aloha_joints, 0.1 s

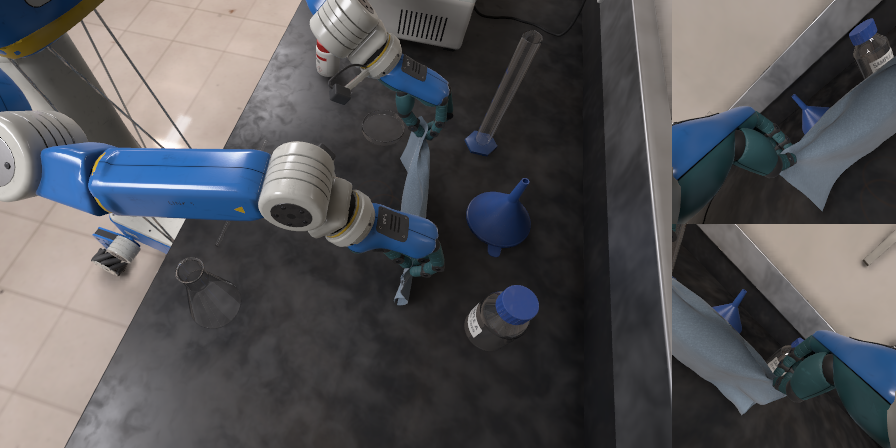R joints 57 27 -26 52 41 -50 3, 818 -188 133, 20 5 -98, 95 24 20, 0, tips 16 44 122, 21 56 124, 4 56 123. L joints 67 22 -58 65 21 -72 71, 761 48 133, 19 5 -98, -95 -24 -20, 0, tips 17 -43 123, 22 -57 125, 4 -55 124. Torso joints 721. Camera 813 -440 658, -19 44 -88, 91 41 1
[1.170, 0.392, -1.012, 1.139, 0.375, -1.259, 1.245, 0.00, 0.017, -0.043, 0.123, 0.022, -0.057, 0.125, 0.004, -0.055, 0.124, 0.988, 0.477, -0.447, 0.911, 0.723, -0.871, 0.060, 0.00, 0.016, 0.044, 0.122, 0.021, 0.056, 0.124, 0.004, 0.056, 0.123, 0.721]

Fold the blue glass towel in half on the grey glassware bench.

[1.121, 0.405, -1.017, 1.236, 0.365, -1.318, 1.279, 0.00, 0.017, -0.056, 0.117, 0.021, -0.046, 0.121, 0.004, -0.050, 0.122, 0.897, 0.517, -0.459, 1.068, 0.667, -0.930, 0.138, 0.00, 0.017, 0.056, 0.117, 0.020, 0.045, 0.120, 0.004, 0.055, 0.123, 0.721]
